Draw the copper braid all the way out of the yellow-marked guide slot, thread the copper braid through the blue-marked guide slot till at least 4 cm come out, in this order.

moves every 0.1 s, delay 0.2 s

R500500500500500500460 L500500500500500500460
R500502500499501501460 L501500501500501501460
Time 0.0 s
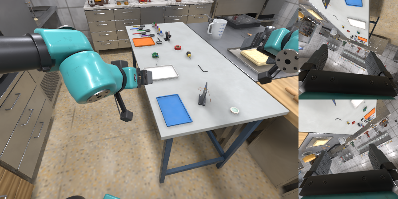C545 R590554363491555583409462516094 L491571346537555575407528526094

R501504501498503504460 L503501503501502501460
R502508503497505509460 L506503507503503502465
R502513504495508514460 L509504510504505504500
R503519505492512519460 L513505514505508506500
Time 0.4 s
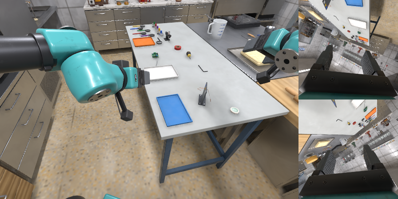C545 R590555363491556583410460518071 L491572347538554575408527527072

R503524506490516523463 L516507518507510507500
R503527506489517526500 L520509520507511507500
R502527506488518527500 L523510522507512506500
R502527507488519527500 L526512524506512505500
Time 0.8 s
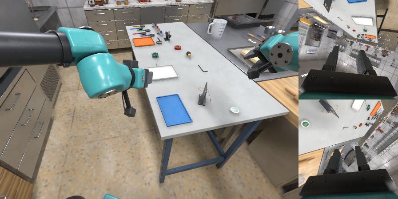C545 R591563365489562578430440538035 L497574353542552575410516539046

R502528506488519528500 L528513525505512504500
R501526505488519527500 L530513525504512502500
R500526506487519527500 L532515526502511500500
R499525506487519527500 L532516526501510499500
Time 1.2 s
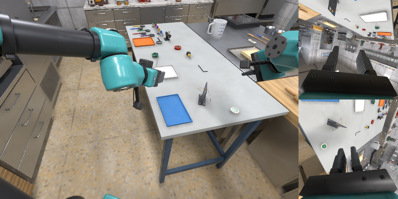C545 R592577368481569569479428566016 L510580364553549570419504558046

R499525506487519527500 L533517526501510498500
R498523506488519527500 L532517525502510497500
R498523506488519527500 L531517525502511498500
R498522506487519527500 L529517523504512499500
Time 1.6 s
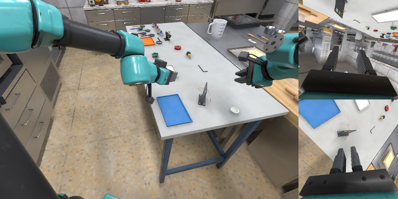C545 R592588371470572563528444578016 L524587376564547561429505571046

R499522507486519527500 L529518521506513501500
R497521507487518527500 L525517520507512502500
R498521508487518527500 L524517518507513502500
R498520508487518527500 L521517516508514503500
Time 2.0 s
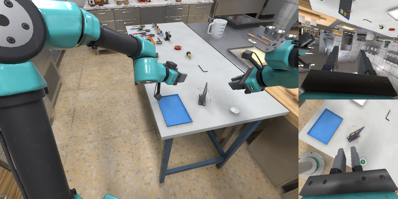C545 R591598374458569559567480571016 L537595386575543551444499583046

R498519508487518527500 L519517514508513504500
R498518508487518528500 L519517514508513504500
R498518509487517528500 L519517513508513504500
R499517510487516528500 L518518512508513504500
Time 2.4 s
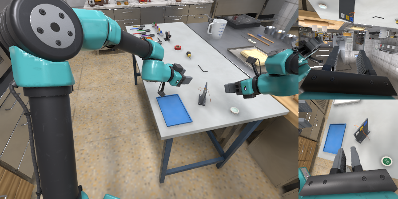C545 R590605377449562559583519552016 L545602392581542541460489591046

R500517510487516528500 L517518512508513504500
R500516510487516528500 L517519513508514504500
R500515511487516528500 L517519512508514504500
R502516512487516530500 L517520512508513504500
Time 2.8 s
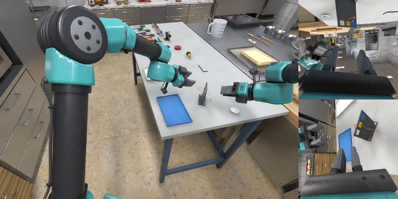C545 R589613381440550562575562523016 L553610398586542529481475595046

R502516512488515530500 L516519511508513504500
R504516512488515529500 L516520511508513504500
R504515512488514528500 L514520511507513504500
R504513511490513526500 L513518510507511504500
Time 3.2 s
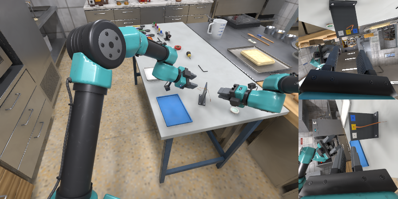C545 R590621387436533570537592490016 L561619403588546514505462592046

R504511509492511522500 L510515508506509504500
R503508506495508516500 L507510505504507503500
R502506504497505510500 L505508503502504501500
R501503502498502505500 L503504502502502500500
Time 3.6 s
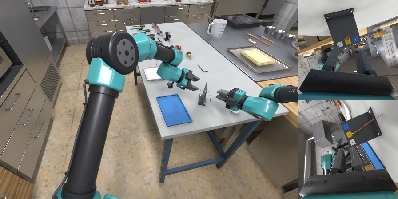C545 R592626392440521577498596472016 L567627408586550504522454586046

hold
hold
hold
R497499504501500500500 L503503501
R495500508502500499500 L507507502
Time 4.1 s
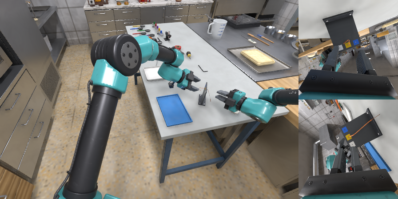C545 R592628393441519578491595470016 L568628408586550503525453584046

R494501510502501499500 L512512503
R494500509502501500500 L515516504
R496500505 L514517505
L512515505
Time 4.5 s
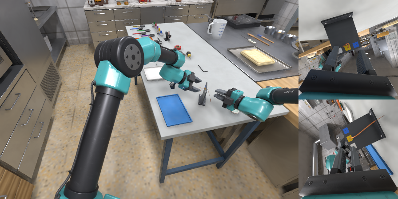C545 R590627395442518579492596473016 L571631409586550503525453585046

L508510503
L504506502
R500500500 L501502501500500500500
hold
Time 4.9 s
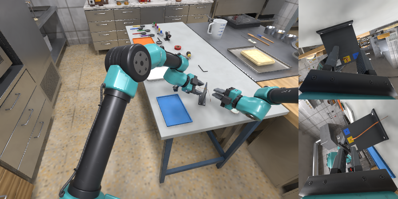C545 R589628397442517580491596473016 L575637411586550503525453585046

hold
L500500500500500500460
L500500500500500500460
L500500500500500500460
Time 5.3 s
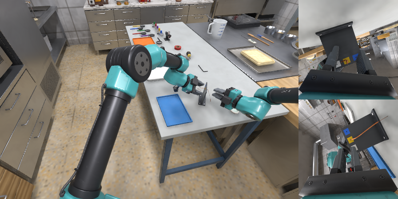C545 R589628397442517579491596473016 L576638411586550503525453585046

hold
hold
hold
hold
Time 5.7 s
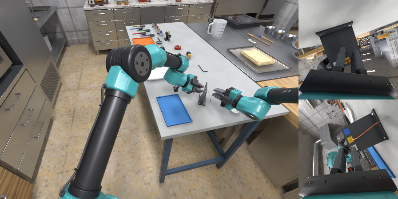C545 R589628397442517579491596473016 L576638411586550503525453585013

hold
L499500500501500500500
L498500501503500499500
L495499503508500498500
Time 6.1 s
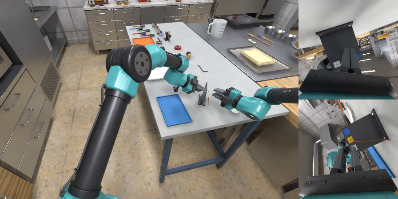C545 R589628397442517579491596473016 L576638411586550503525453585000

L492498504513500497500
L490497505515500495500
L489498505517500495500
L490498505518500494500
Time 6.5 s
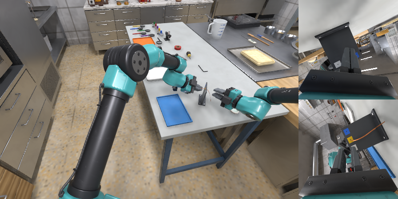C545 R589628397442517579491596473016 L574638412588547508524443578000

L490498504517500494500
L489498505517501494500
L489497505518501495500
R499500502 L489497504518500495500
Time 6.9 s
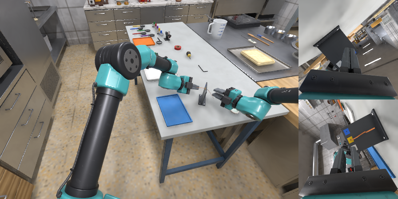C545 R589628397442517579491596473016 L570637414591536519518423561000

R498500504 L489497504517500494500
R497501505 L489498505517500494500
R496501506 L489498504518500495500
R496501507 L489497504518500495500
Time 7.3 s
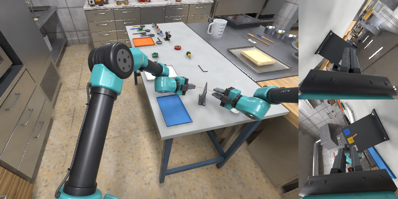C545 R589628397442517579491596473016 L565636416593525526513410541000

R496502507 L489497504517500494500
R497502505 L491498503514500495500
R498501503 L494499502509500497500
R499500502 L497499501505500498500
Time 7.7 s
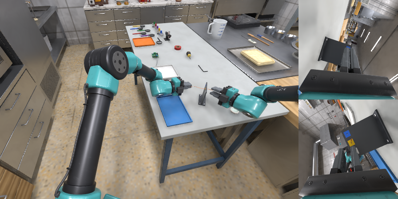C545 R587628400442517579491596473016 L560634418595508531504401513000

L499500500
hold
hold
hold
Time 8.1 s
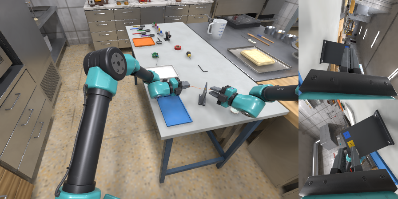C545 R586628401442517579491596473016 L558634418595502532501400503000

hold
hold
hold
hold
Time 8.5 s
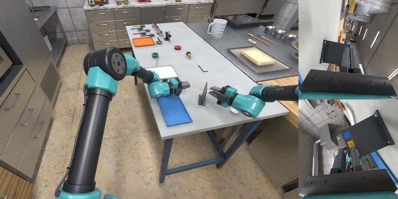C545 R586628401442517579491596473016 L558634418595502532501400504000

hold
R500501500502500499500 L499500501
R500503501505500498500 L497500501
R500507502509500497500 L495500501
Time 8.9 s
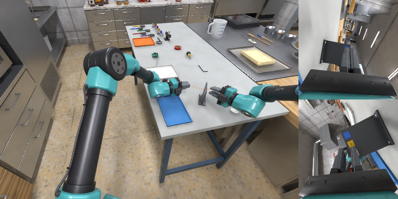C545 R586628401442517579491596473016 L558634418595502532501400504000

R500509503512500497500 L494500502
R500508505511500497500 L493500502
R500505507508500497500 L493500502
R500503510504500499500 L495500501
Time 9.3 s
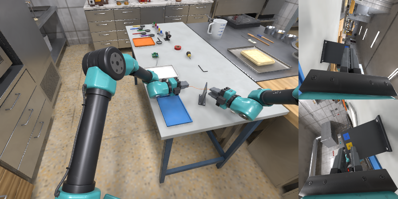C545 R586631402442509581495599486016 L556634419595502532501400504000

R500502513 L497500501
R499501514
R500501512
R501500509
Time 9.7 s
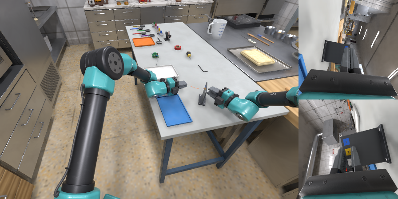C545 R586632407442504582498600493016 L554634420595502532501400504000

R500500506
hold
hold
hold
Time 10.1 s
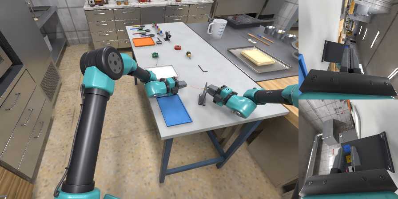C545 R586633411442504582498600493016 L554634420595502532501400504000

hold
R500500501501500500484
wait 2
R499500500
L500500500500500500514
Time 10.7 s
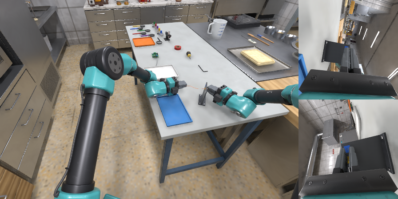C545 R586633411442504582498600494008 L554634420595502532501400504000

hold
hold
hold
L500500500500500500506
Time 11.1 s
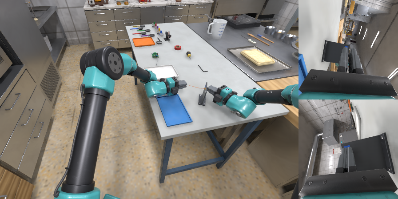C545 R586633411442504582498600494000 L554634420595502532501400504011

L496500499
L490500498
L481500497
L477500494
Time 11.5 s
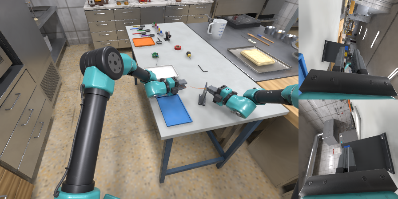C545 R586633411442504582498600494000 L553634419595502532501400504020

L484500486
L496501479
L513500479
L529500481
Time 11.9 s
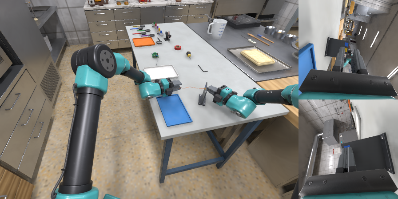C545 R586633411442504582498600494000 L546634416595502532501400504020

L542501484
L546501490500500500497
L542501497
L535500502
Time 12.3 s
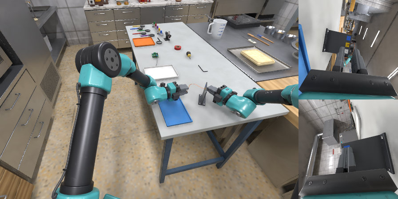C545 R586633411442504582498600494000 L554634408595502532501400504020

L526499509
L518499512
L513499510
L508499507
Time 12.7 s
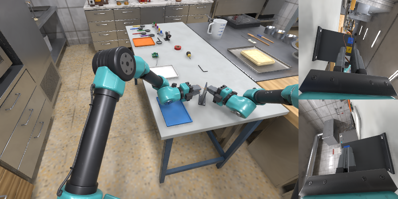C545 R586633411442504582498600494000 L572634409595502532501400504017

L503499504
hold
hold
hold
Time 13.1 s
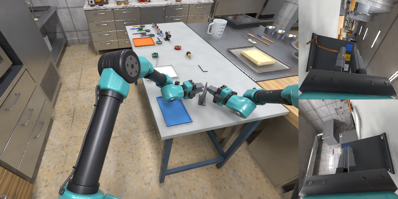C545 R586633411442504582498600494000 L576634412595502532501400504017

hold
hold
hold
hold
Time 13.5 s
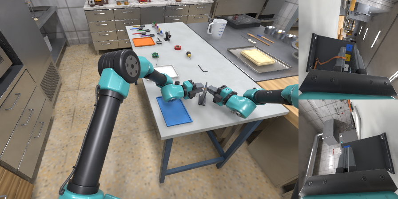C545 R586633411442504582498600494000 L576634412595502532501400504017

hold
hold
hold
hold
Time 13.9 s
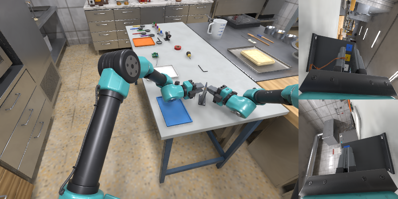C545 R586633411442504582498600494000 L576634412595502532501400504017

hold
hold
hold
hold
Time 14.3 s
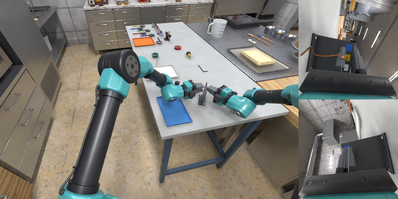C545 R586633411442504582498600494000 L576634412595502532501400504017

hold
hold
hold
hold
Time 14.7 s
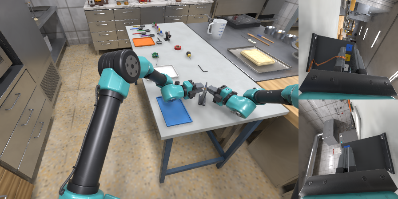C545 R586633411442504582498600494000 L576634412595502532501400504017

hold
hold
hold
hold
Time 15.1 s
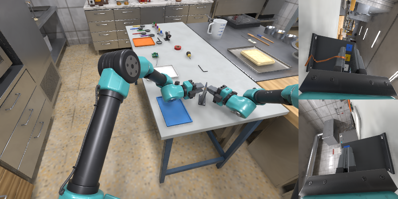C545 R586633411442504582498600494000 L576634412595502532501400504017

hold
hold
hold
hold
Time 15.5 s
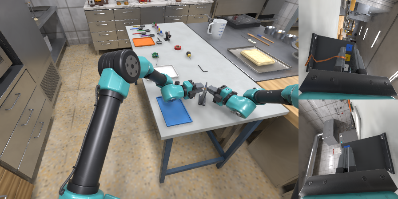C545 R586633411442504582498600494000 L576634412595502532501400504017

hold
hold
hold
hold
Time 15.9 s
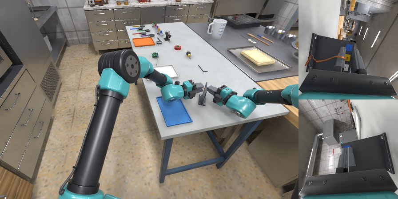C545 R586633411442504582498600494000 L576634412595502532501400504017

L502500501
L505500501
L507500501
L506499501
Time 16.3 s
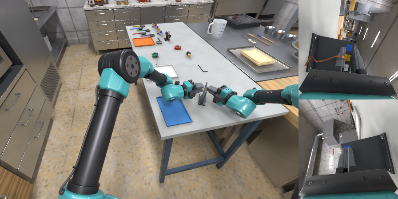C545 R586633411442504582498600494000 L577634412595502532501400504017

hold
hold
hold
hold
